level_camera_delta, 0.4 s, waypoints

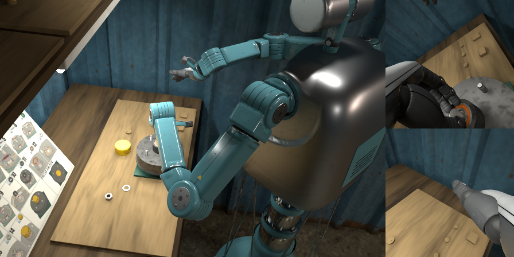R -11 748 1123, -51 83 -22, -12 19 97, 28, tips 55 104 74, 26 141 100, 4 154 102. L -51 832 953, 0 100 1, 24 1 -97, 17, tips 15 -31 125, 23 -63 126, 6 -62 125. Base. Camera 962, 5 63 77, 100 -7 0

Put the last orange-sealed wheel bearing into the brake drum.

R499500500500500500501t500500500i500503496m500500500 L499497499499500500498t500499500i500501500m500500500 B500500500
